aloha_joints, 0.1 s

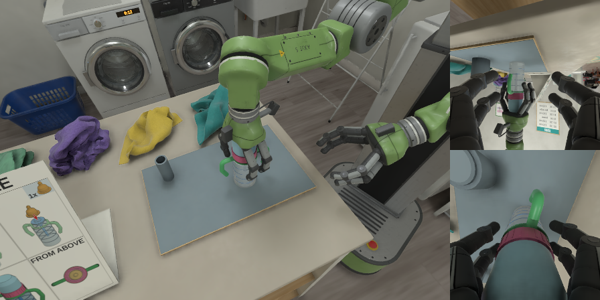R joints 6 5 51 46 136 126 46, 561 -248 96, 2 0 -100, 11 99 0, 71, tips 18 -44 147, 18 43 147, -18 44 147, -18 -43 147. L joints -45 -18 -2 116 158 41 92, 418 -101 96, 69 -54 -48, 61 79 0, 76, tips 19 46 147, 18 -46 147, -18 -46 147, -18 46 147. Torso joints 786. Base. Camera 803 7 563, -38 -51 -77, -75 66 -7
[-0.786, -0.311, -0.039, 2.027, 2.761, 0.722, 1.603, 0.60, 0.019, 0.046, 0.147, 0.018, -0.046, 0.147, -0.018, -0.046, 0.147, -0.018, 0.046, 0.147, 0.105, 0.082, 0.896, 0.797, 2.370, 2.191, 0.801, 0.56, 0.018, -0.044, 0.147, 0.018, 0.043, 0.147, -0.018, 0.044, 0.147, -0.018, -0.043, 0.147, 0.786, 0.000, 0.000, 0.000]

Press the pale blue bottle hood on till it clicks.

[-0.783, -0.308, -0.038, 2.025, 2.766, 0.727, 1.596, 0.60, 0.019, 0.046, 0.147, 0.018, -0.046, 0.147, -0.018, -0.046, 0.147, -0.018, 0.046, 0.147, 0.105, 0.097, 0.861, 0.787, 2.386, 2.162, 0.819, 0.49, 0.018, -0.039, 0.147, 0.018, 0.038, 0.147, -0.018, 0.040, 0.147, -0.018, -0.038, 0.147, 0.785, 0.000, 0.000, 0.000]
